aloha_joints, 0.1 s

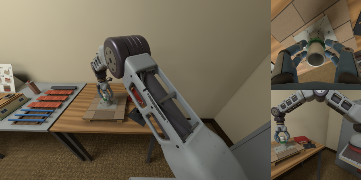R joints -38 53 66 0 61 158, 842 432 929, 0 0 -100, -51 -86 0, 49, tips 18 -32 147, 18 33 147, -18 33 147, -18 -34 147. Torso joints 420. Base. Camera 294 191 1406, 80 1 -60, 1 -100 0
[-0.655, 0.918, 1.152, -0.004, 1.069, 2.761, 0.39, 0.018, -0.032, 0.147, 0.018, 0.033, 0.147, -0.018, 0.033, 0.147, -0.018, -0.034, 0.147, 0.420, 0.000, 0.000, 0.000]

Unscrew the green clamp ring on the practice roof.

[-0.655, 0.927, 1.155, -0.005, 1.058, 2.848, 0.22, 0.018, -0.026, 0.147, 0.018, 0.023, 0.147, -0.018, 0.023, 0.147, -0.018, -0.023, 0.147, 0.420, 0.000, 0.000, 0.000]
